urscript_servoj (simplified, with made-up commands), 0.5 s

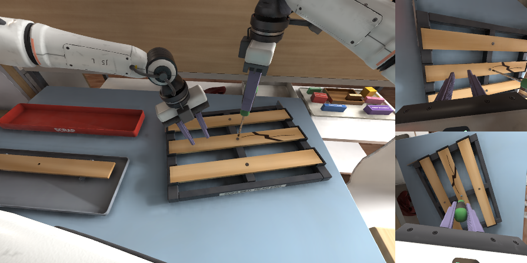R joints 94 2 -75 58 85 -105 152, 541 -9 200, 1 -1 -100, -99 11 -1, 29. L joints 104 40 -115 104 -81 54 94, 485 115 74, 13 -29 -95, 54 -78 31, 39. Torso joints 310. Base. Head 16 48. Camera 145 22 497, 64 18 -75, 27 -96 0
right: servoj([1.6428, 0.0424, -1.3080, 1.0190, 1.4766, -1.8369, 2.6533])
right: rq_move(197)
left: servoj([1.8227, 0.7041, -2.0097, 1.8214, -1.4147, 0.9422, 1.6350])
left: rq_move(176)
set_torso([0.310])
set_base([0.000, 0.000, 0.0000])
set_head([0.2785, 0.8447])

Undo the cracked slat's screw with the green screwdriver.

right: servoj([1.6346, 0.0475, -1.3084, 1.0302, 1.4749, -1.8361, 2.6613])
right: rq_move(255)
set_base([0.000, 0.000, -0.0001])
